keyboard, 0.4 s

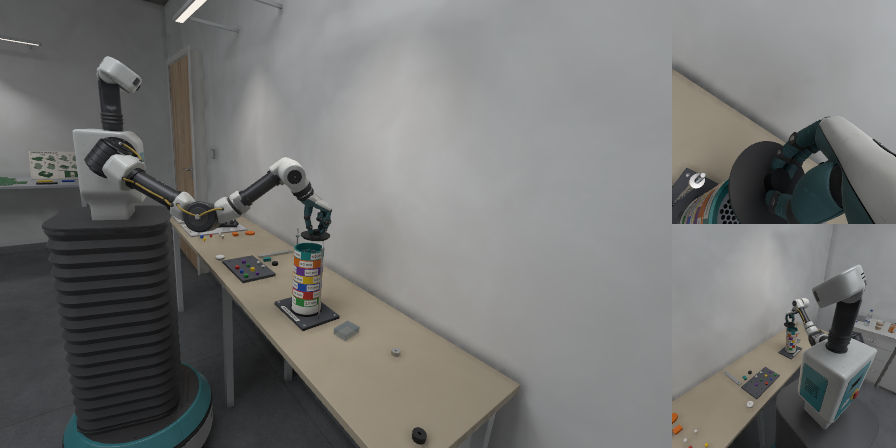R -47 311 1054, 0 100 0, 83 0 56, 18, tips 15 29 124, 24 62 125, 7 61 125, -10 43 56, -22 42 51. Base. Camera 609, 2 26 97, 100 -7 0

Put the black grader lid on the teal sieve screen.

> a15 f17 s16 q2 x15
